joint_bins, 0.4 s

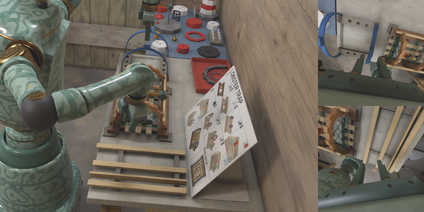R joints 126 65 -107 110 -100 105 -17, 454 -289 183, -11 20 -97, 45 -86 -23, 36. L joints 132 55 -108 110 -108 110 17, 478 271 217, 0 0 -100, 0 -100 0, 36. Torso joints 227. Base. Camera 506 -1212 956, 3 80 -60, 100 3 9

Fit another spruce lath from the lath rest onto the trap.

132 148 116 134 96 129 166 83 129 128 128 128 128 128 128 84 127 128 128 128
